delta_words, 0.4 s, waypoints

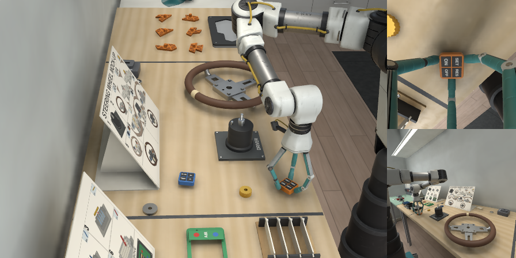R 303 935 1052, 0 100 0, 98 0 20, 44, tips 0 -30 199, 27 15 199, -22 13 198. Base. Camera 957, 1 58 82, 100 -2 0

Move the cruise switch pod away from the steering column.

R up 7 away 4 open 4t500497500i501501500m498501500 B500500500
